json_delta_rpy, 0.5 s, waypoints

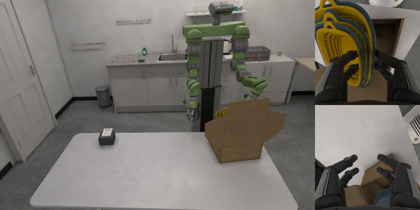R 475 -303 251, 20 -5 -98, -70 70 -18, 47, tips 18 -31 147, 18 31 147, -18 31 147, -18 -31 146. L 550 51 280, 0 -34 -94, 1 94 -34, 21, tips 19 21 145, 18 -17 144, -18 -17 145, -18 20 145. Base. Camera 1771 -675 1102, -88 7 -47, 12 99 -6

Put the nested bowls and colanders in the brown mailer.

{"right": {"position": {"x": 0.2, "y": -0.1, "z": -0.1}, "index": {"index_x": 0.0, "index_y": 0.2, "index_z": -0.1}, "middle": {"middle_x": 0.0, "middle_y": 0.5, "middle_z": 0.0}, "ring": {"ring_x": 0.0, "ring_y": -0.3, "ring_z": 0.1}}, "left": {"position": {"x": 33.7, "y": -6.1, "z": -130.2}, "rotation": {"roll": 4.8, "pitch": -1.4, "yaw": 0.1}, "grip": 0.05, "thumb": {"thumb_x": -0.1, "thumb_y": -19.6, "thumb_z": -7.9}, "index": {"index_x": 0.0, "index_y": 31.9, "index_z": -20.2}, "middle": {"middle_x": 0.0, "middle_y": 28.3, "middle_z": -15.5}, "ring": {"ring_x": 0.0, "ring_y": -28.0, "ring_z": -11.8}}}
